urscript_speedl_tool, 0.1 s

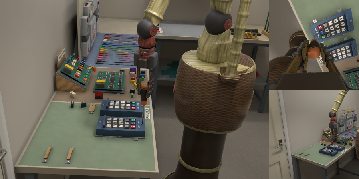R 71 582 1162, 3 100 1, -94 2 34, 31. Base. Camera 797, 2 44 90, 100 -5 0

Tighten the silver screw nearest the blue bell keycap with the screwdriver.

speedl(in_tool([-0.004, 0.002, 0.000, 0.03, 0.07, 2.13]), a=5)
rq_move(213)
set_base([0.000, 0.000, 0.00])
